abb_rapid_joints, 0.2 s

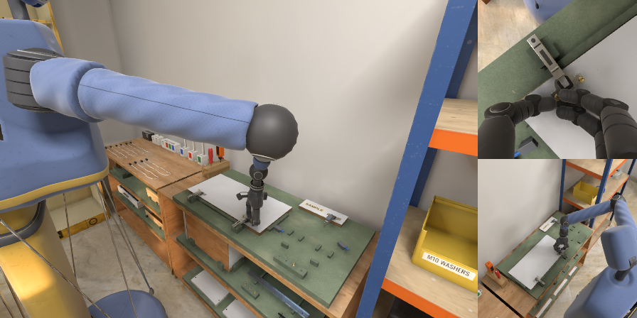R joints 78 50 -110 101 -60 -9 77, 675 -309 50, -2 9 -100, 46 88 7, 1, tips 0 -13 158, 15 11 160, -15 9 159. Torso joints 850. Base. Camera 133 -1008 751, 51 76 -40, 83 -56 -1
MoveAbsJ [78.4,49.6,-109.8,101.2,-60.0,-8.7,76.7], vmax, fine, tool0;
g_MoveTo 0.7;
Set_thumb [0.0,-13.1,158.2];
Set_index [15.2,11.2,160.0];
Set_middle [-15.2,9.1,159.3];
Set_torso [850.3];
Set_base [0.0,0.0,0.0];

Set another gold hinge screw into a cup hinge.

g_MoveTo 4.7;
Set_thumb [0.0,-15.5,158.2];
Set_index [15.2,13.7,160.1];
Set_middle [-15.2,11.6,159.3];
Set_base [0.0,-0.1,0.0];
